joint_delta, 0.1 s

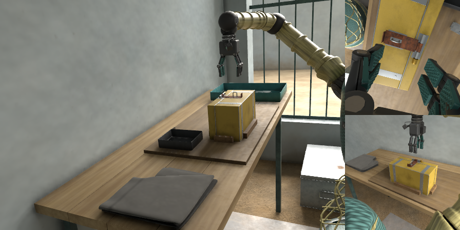R joints 145 45 60 105 -52 -92 -11, 634 -209 286, 0 0 -100, 89 -46 0, 70. Torso joints 412. Base. Camera 885 1210 529, 3 -96 -28, -100 0 -10

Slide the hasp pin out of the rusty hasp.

R494511489506488509492460 B500500500
